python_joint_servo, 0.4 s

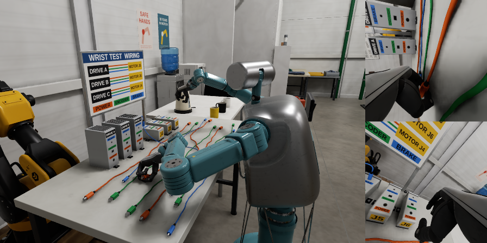R joints 121 54 -79 99 62 -88 65, 646 -312 197, 17 3 -99, 91 -38 14, 15, tips 17 25 106, 17 68 108, 6 43 74. L joints 88 55 -82 127 23 -110 45, 532 343 5, 1 70 -71, -100 0 -1, 0, tips 19 -40 108, 20 -51 108, 6 -45 64. Torso joints 143. Base. Camera 35 1042 530, 39 -87 -30, -92 -40 -2
right.servo_j([2.108, 0.935, -1.384, 1.724, 1.079, -1.528, 1.142])
right.gripper.move(0.015)
right.move_thumb(0.017, 0.025, 0.106)
right.move_index(0.017, 0.068, 0.108)
right.move_middle(0.006, 0.043, 0.074)
left.servo_j([1.528, 0.963, -1.425, 2.222, 0.402, -1.917, 0.790])
left.gripper.move(0.000)
left.move_thumb(0.019, -0.040, 0.108)
left.move_index(0.020, -0.051, 0.108)
left.move_middle(0.006, -0.045, 0.064)
torso.move(0.143)
base.move(0.000, 0.000, 0.000)

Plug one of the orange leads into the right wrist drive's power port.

right.servo_j([2.109, 0.935, -1.383, 1.724, 1.080, -1.529, 1.142])
right.gripper.move(0.016)
right.move_middle(0.006, 0.043, 0.075)
left.servo_j([1.527, 0.961, -1.428, 2.220, 0.401, -1.916, 0.789])
left.gripper.move(0.021)
left.move_thumb(0.016, -0.020, 0.107)
left.move_index(0.017, -0.072, 0.107)
left.move_middle(0.006, -0.044, 0.075)
